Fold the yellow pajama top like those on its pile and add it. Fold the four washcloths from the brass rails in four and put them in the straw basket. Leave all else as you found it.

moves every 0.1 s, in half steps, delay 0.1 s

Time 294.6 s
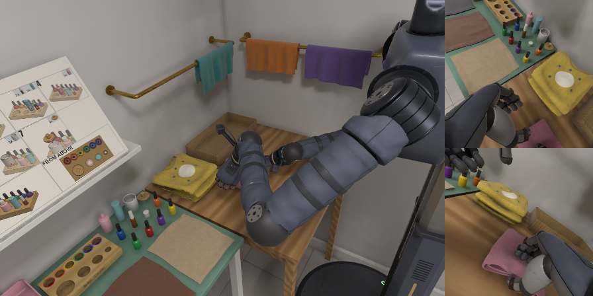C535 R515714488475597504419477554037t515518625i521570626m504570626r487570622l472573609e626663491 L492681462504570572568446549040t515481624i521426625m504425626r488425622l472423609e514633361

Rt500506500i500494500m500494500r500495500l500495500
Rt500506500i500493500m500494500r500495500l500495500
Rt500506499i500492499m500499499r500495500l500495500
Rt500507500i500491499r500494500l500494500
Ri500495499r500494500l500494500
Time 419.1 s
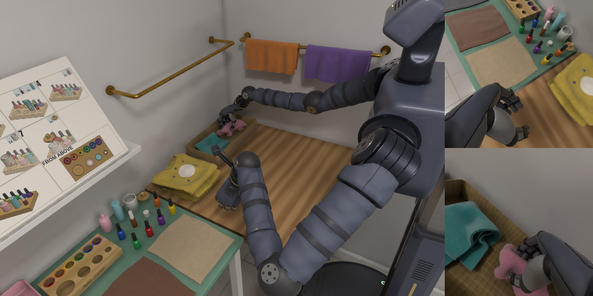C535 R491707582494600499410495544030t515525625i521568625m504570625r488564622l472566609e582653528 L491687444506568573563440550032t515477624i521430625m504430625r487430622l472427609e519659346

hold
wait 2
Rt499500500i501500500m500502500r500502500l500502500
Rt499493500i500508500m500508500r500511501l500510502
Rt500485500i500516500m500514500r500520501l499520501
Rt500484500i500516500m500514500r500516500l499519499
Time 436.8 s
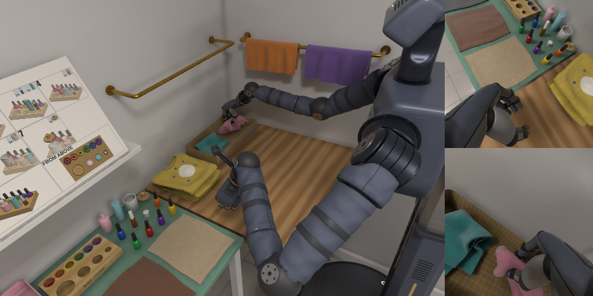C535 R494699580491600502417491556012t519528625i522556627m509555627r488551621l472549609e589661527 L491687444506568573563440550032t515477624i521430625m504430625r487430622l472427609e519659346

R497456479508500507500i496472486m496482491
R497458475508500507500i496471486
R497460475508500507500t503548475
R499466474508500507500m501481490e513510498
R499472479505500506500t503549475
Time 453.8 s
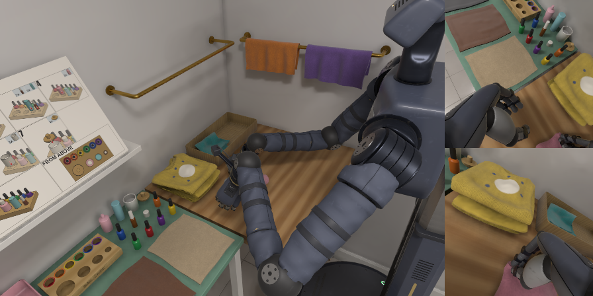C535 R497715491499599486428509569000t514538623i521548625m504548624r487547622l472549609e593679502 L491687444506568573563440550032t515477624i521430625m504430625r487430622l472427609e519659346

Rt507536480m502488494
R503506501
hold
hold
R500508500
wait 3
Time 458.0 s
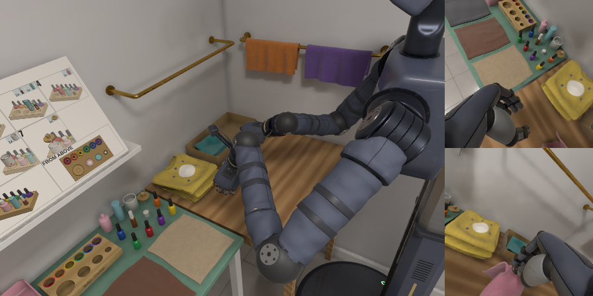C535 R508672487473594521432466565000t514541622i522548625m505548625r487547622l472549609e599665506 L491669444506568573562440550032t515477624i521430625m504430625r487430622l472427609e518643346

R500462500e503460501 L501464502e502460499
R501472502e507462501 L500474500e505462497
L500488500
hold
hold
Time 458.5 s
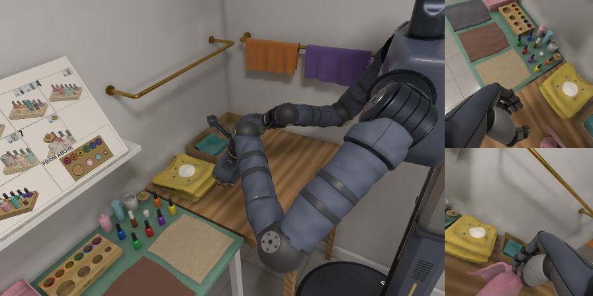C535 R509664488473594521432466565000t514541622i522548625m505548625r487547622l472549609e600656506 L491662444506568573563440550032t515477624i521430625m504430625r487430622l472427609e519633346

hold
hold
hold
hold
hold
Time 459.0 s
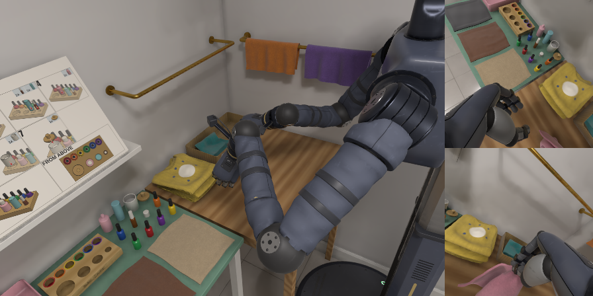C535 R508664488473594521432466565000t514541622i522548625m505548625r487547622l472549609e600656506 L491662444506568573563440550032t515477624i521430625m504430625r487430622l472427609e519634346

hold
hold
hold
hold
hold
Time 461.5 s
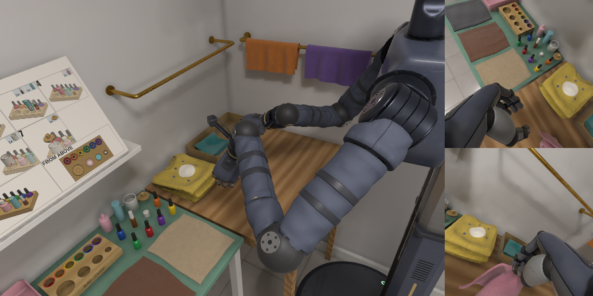C535 R508664488473594521432466565000t514541622i522548625m505548625r487547622l472549609e600656506 L491662444506568573563440550032t515477624i521430625m504430625r487430622l472427609e519634346

R503484501507502505500
R506474504511502510500
R506468504513500514500
R507462505516500515500
R507458505518502514500
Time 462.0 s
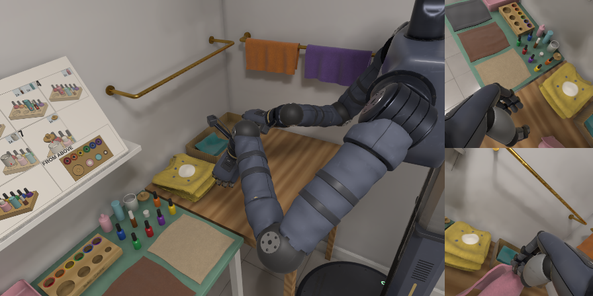C535 R509658488466589529436455562000t514541622i522548625m505548625r487547622l472549609e600656507 L491662444506568573563440550032t515477624i521430625m504430625r487430622l472427609e519634346

R509456505519502516500e494492516
R510456506519502516500
R508460507516500515500
R506464504515500513500
R504472505511502510500
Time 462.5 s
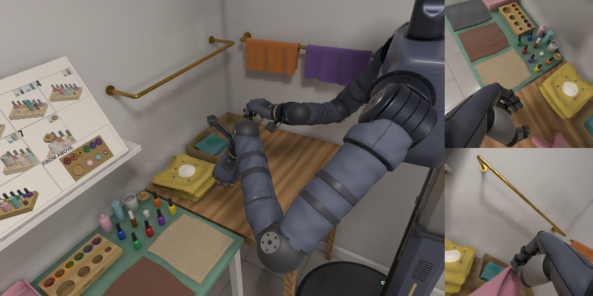C535 R511646491455578543444438555000t514541622i522548625m505548626r487547622l472549609e599654511 L491662444506568573562440550032t515477624i521430625m504430625r487430622l472427609e519634346

R504482503508502507500
R503492501504500505500
hold
hold
R500500500
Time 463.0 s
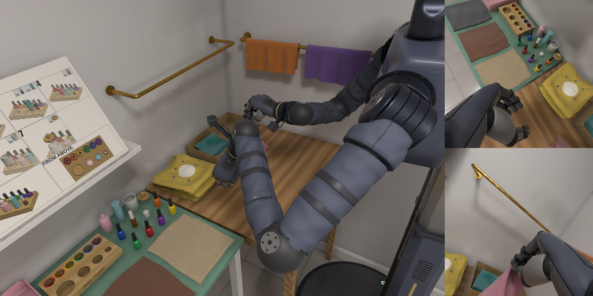C535 R511643491452574547447433552000t514541622i522548625m505548626r487547622l472549609e599653512 L491662444506568573563440550032t515477624i521430625m504430625r487430622l472427609e519634346

hold
hold
hold
hold
hold
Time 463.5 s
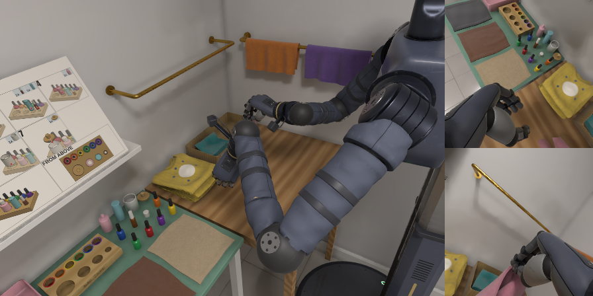C535 R511643491452574547447433552000t514541622i522548625m505548626r487547622l472549609e599653512 L491662444506568573563440550032t515477624i521430625m504430625r487430622l472427609e519634346

hold
hold
hold
hold
hold
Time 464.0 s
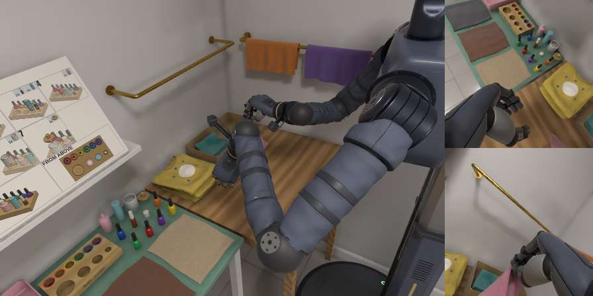C535 R511643491452574547447433552000t514541622i522548625m505548626r487547622l472549609e599653512 L491662444506568573563440550032t515477624i521430625m504430625r487430622l472427609e519634346

hold
hold
hold
hold
hold
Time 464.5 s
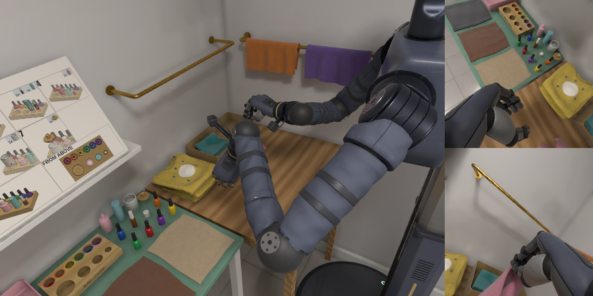C535 R511643491452574547447433552000t514541622i522548625m505548626r487547622l472549609e599653512 L491662444506568573563440550032t515477624i521430625m504430625r487430622l472427609e519634346

hold
hold
hold
hold
hold
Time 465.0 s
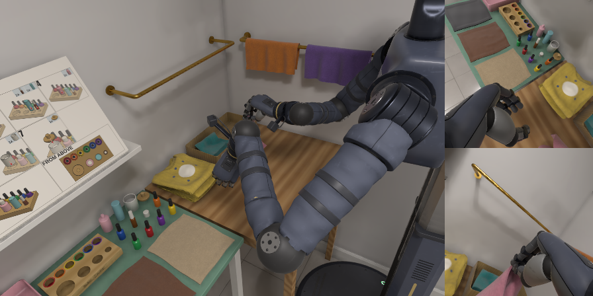C535 R511643491452574547447433552000t514541622i522548625m505548626r487547622l472549609e599653512 L491662444506568573563440550032t515477624i521430625m504430625r487430622l472427609e519634346

hold
hold
hold
hold
hold
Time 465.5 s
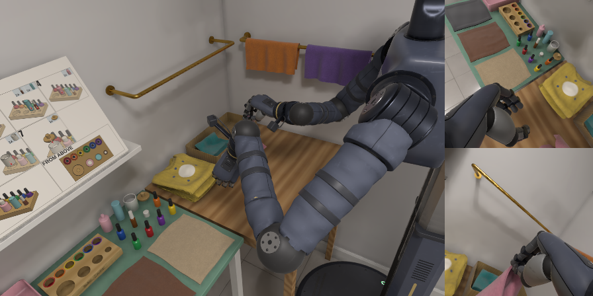C535 R511643491452574547447433552000t514541622i522548625m505548626r487547622l472549609e599653512 L491662444506568573563440550032t515477624i521430625m504430625r487430622l472427609e519634346

hold
hold
hold
hold
hold
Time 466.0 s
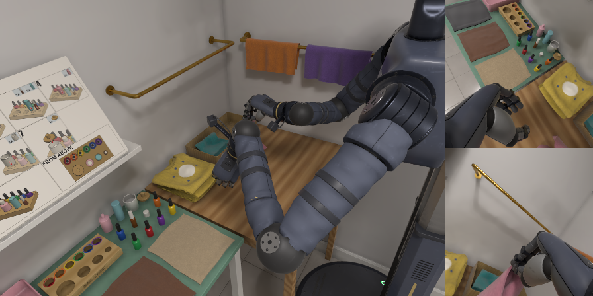C535 R511643491452574547447433552000t514541622i522548625m505548626r487547622l472549609e599653512 L491662444506568573563440550032t515477624i521430625m504430625r487430622l472427609e519634346

hold
hold
hold
hold
hold
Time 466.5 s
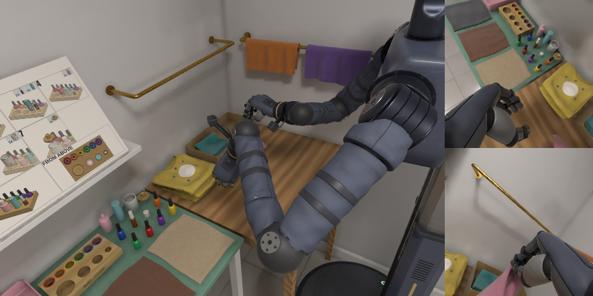C535 R511643491452574547447433552000t514541622i522548625m505548626r487547622l472549609e599653512 L491662444506568573563440550032t515477624i521430625m504430625r487430622l472427609e519634346

hold
hold
hold
hold
hold
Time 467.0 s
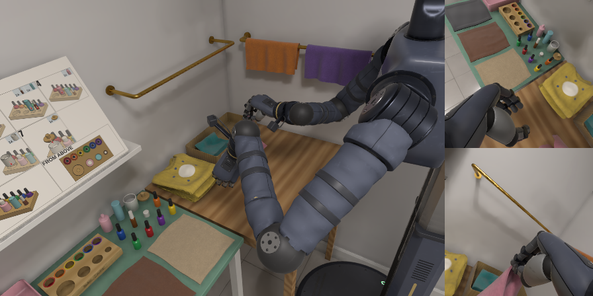C535 R511643491452574547447433552000t514541622i522548625m505548626r487547622l472549609e599653512 L491662444506568573563440550032t515477624i521430625m504430625r487430622l472427609e519634346

hold
R500500500498500501500
R501500497490498503500e497492512
R503502492479494508500e499484525
R506506488468494513500e502480537
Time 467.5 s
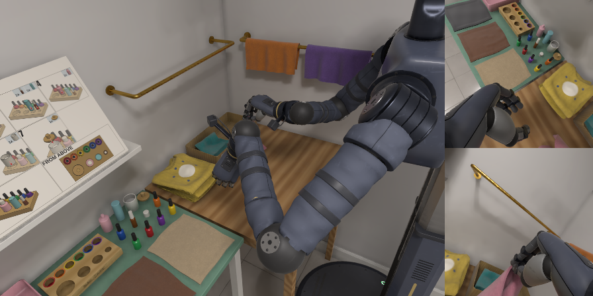C535 R511643491450575543448435555000t514541622i522548625m505548626r487547622l472549609e599653512 L491662444506568573563440550032t515477624i521430625m504430625r487430622l472427609e519634346

R511510486458494514500e505478542
R515510486451494514500e509474547
R519510489448496516500e514472549
R523510489450500515500e518472547
R524510491453502513500e518474542
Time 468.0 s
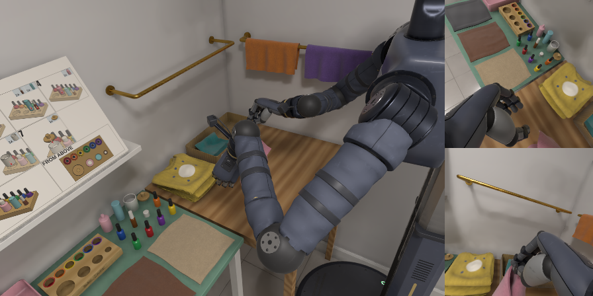C535 R514646486438578508453455575000t514541622i522549625m505548626r487547622l472549609e601647524 L491662444506568573563440550032t515477624i521430625m504430625r487430622l472427609e519634346

R523510493461504512500e517476536
R520510495469504510500e516482528
R513506496481502507500e511488519
R506502499490500503500e506494508
hold
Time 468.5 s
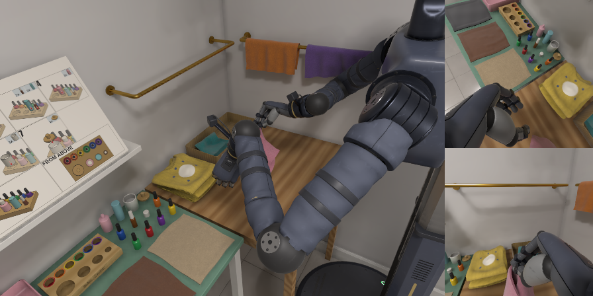C535 R519648483431572489458473587000t514541622i522549625m505548626r487547622l472549609e605641532 L491662444506568573563440550032t515477624i521430625m504430625r487430622l472427609e519634346

hold
hold
hold
hold
hold
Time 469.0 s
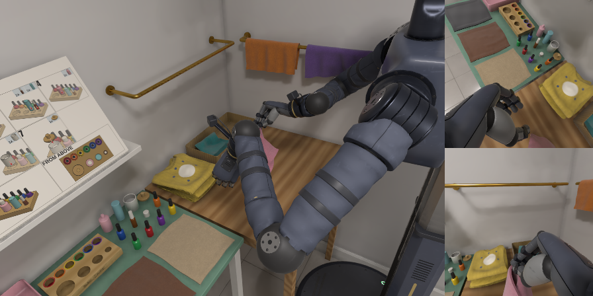C535 R519648483431572488458474587000t514541622i522549625m505548626r487547622l472549609e606641533 L491662444506568573563440550032t515477624i521430625m504430625r487430622l472427609e519634346

hold
hold
hold
hold
hold
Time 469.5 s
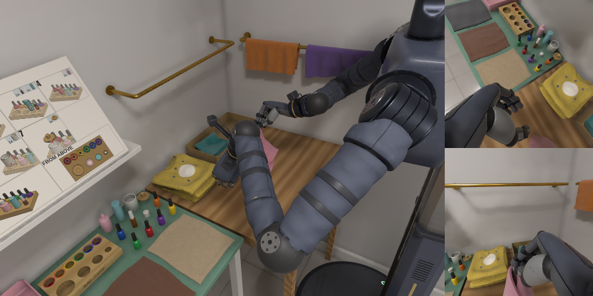C535 R519648483431572488458474587000t514541622i522549625m505548626r487547622l472549609e606641533 L491662444506568573563440550032t515477624i521430625m504430625r487430622l472427609e519634346

hold
hold
hold
R502500499e508514489
Re522534472
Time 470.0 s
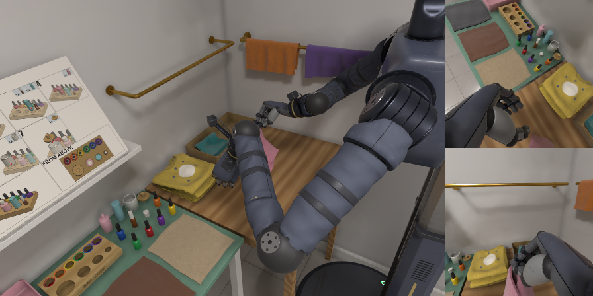C535 R519648483431572488458474587000t514541622i522549625m505548626r487547622l472549609e606641533 L491662444506568573563440550032t515477624i521430625m504430625r487430622l472427609e519634346

Re533548458
Re536550450
Re536548445
Re535546439
Re535544434
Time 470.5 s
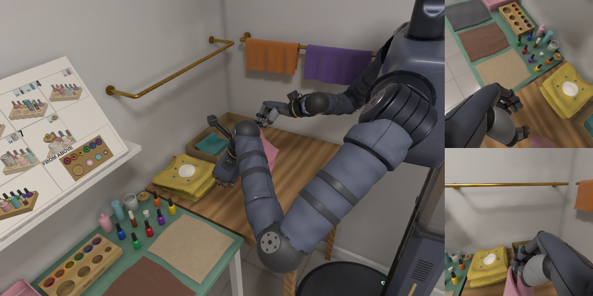C535 R519648483432572488457474587000t514541622i522549625m505548626r487547622l472549609e614652522 L491661444506568573563440550032t515477624i521430625m504430625r487430622l472427609e518634346

Re527532445
hold
hold
hold
hold
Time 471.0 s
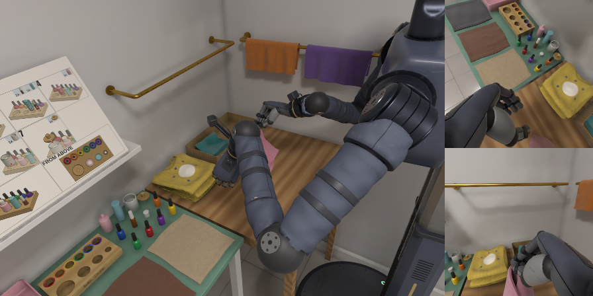C535 R519648483431572488457474587000t514541622i522549625m505548626r487547622l472549609e619659512 L491662444506568573563440550032t515477624i521430625m504430625r487430622l472427609e519634346

hold
hold
hold
hold
hold
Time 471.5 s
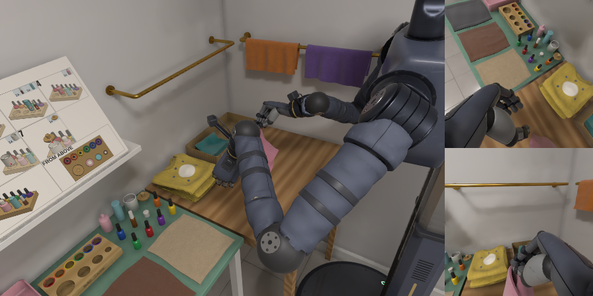C535 R519648483431572488458474587000t514541622i522549625m505548626r487547622l472549609e619659512 L491662444506568573563440550032t515477624i521430625m504430625r487430622l472427609e519634346

hold
hold
hold
hold
hold
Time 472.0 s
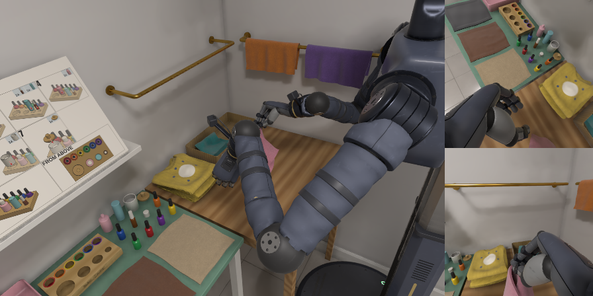C535 R519648483431572488458474587000t514541622i522549625m505548626r487547622l472549609e619659512 L491662444506568573563440550032t515477624i521430625m504430625r487430622l472427609e519634346

hold
hold
hold
hold
hold
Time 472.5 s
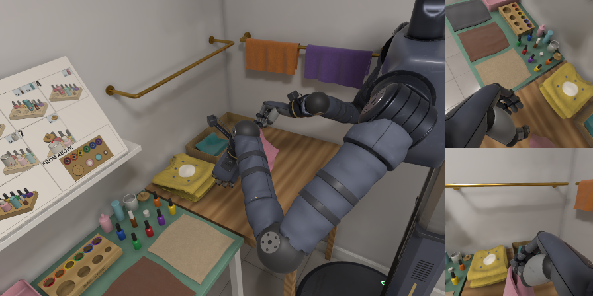C535 R519648483431572488458474587000t514541622i522549625m505548626r487547622l472549609e619659512 L491662444506568573563440550032t515477624i521430625m504430625r487430622l472427609e519634346

hold
hold
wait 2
R503508501501502497500 L497500495
R504518500503504496500 L495500489
R506528499504506494500 L490500483
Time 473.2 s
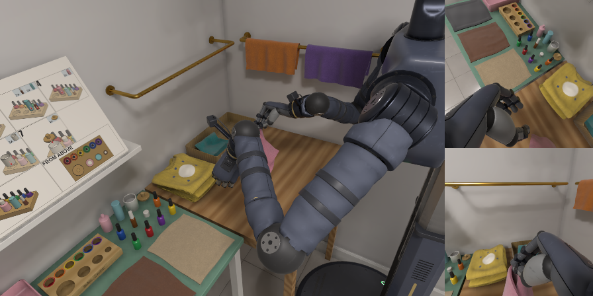C535 R520649484432573489458474587000t514541622i522549625m505548626r487547622l472549609e619659512 L491662444506568573563440550032t515477624i521430625m504430625r487430622l472427609e519634346

R506536499505506491500 L485500478
R506542499506508488500 L481500474
R504546498507510488500 L479500470
R496546497506510488500 L480502467
R491546495503508488500 L480504467
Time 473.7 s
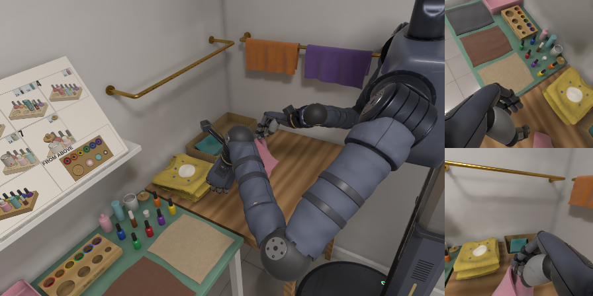C535 R521658484438578497462473588000t514541622i522549625m505548626r487547622l472549609e620661508 L487662438506568573562440550032t515477624i521430625m504430625r487430622l472427609e520631340

R485544492501508488500e482504480 L478508468
R478544491499508489500e474502479 L479514470
R473540491497506490500 L482514471
R472538491496504491500 L483512473503498501500
R470534492495504494500 L484510472
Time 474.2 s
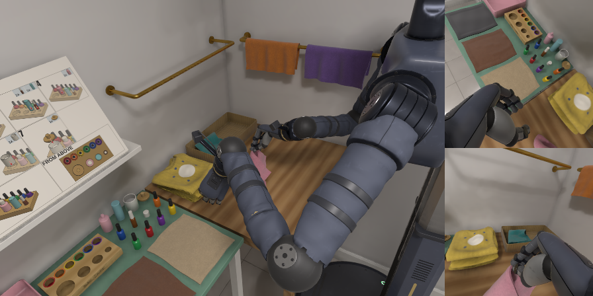C535 R517671482446584501465476591000t514541622i522549625m505548626r487547622l472549609e615662502 L481664430507568573562440550032t515477624i521430625m504430625r487430622l472427609e522627333

R469532491495504494500 L487510473503498501500
R466532490496504495500 L489508472
R463532491496504495500 L489508472502498504500
R460530490493504495500 L490508474
R460530490493502495500 L492508475503498501500
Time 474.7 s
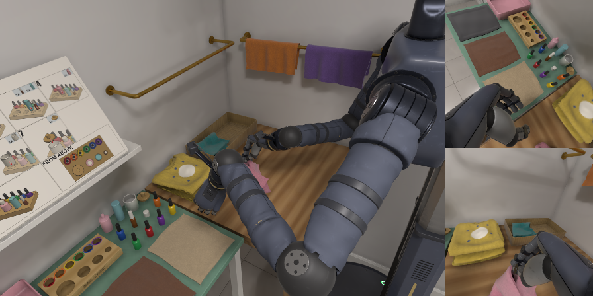C535 R507681479451587499468483593000t514541622i522548625m505548626r487547622l472549609e609662496 L477667422504567575563440550032t515477624i521430625m504430625r487430622l472427609e525623326

R463530491495502494500e464492484 L491508477503498501500
R463530491495504494500e464490484 L492508479
R462530489493504495500 L491508482503500501500
R463530491492502497500 L491510482503498501500
R463530491490502498500e466486494 L491510482503498501500
